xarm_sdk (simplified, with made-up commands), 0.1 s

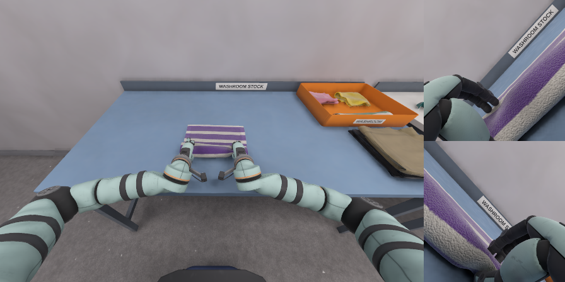R 573 -97 825, 53 -1 -85, 85 -2 53, 16, tips 13 24 105, 18 53 105, 3 53 106. L 567 86 831, 53 -1 -85, -85 2 -53, 57, tips 13 -5 105, 18 -74 105, 3 -75 105. Base. Head 0 34. Camera 190 0 1295, 69 0 -72, 0 -100 0
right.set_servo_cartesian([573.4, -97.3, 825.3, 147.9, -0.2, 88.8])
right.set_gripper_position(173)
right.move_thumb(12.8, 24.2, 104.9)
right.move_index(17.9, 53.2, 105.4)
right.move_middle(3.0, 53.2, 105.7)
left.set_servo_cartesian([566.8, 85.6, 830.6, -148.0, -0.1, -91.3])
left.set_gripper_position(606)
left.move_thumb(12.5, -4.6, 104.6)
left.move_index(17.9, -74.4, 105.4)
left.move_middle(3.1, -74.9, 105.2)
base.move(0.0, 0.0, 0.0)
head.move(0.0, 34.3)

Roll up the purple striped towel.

right.set_servo_cartesian([574.2, -97.2, 824.3, 147.9, -0.2, 88.8])
right.set_gripper_position(14)
right.move_thumb(12.9, 27.1, 104.1)
right.move_index(17.8, 50.4, 105.1)
right.move_middle(3.2, 51.3, 104.3)
left.set_servo_cartesian([568.1, 85.7, 829.1, -148.1, -0.1, -91.3])
left.set_gripper_position(598)
left.move_thumb(12.6, -6.8, 104.6)
left.move_index(17.9, -72.0, 105.4)
left.move_middle(3.1, -72.0, 105.2)
base.move(0.3, 0.0, 0.0)
head.move(0.0, 34.2)
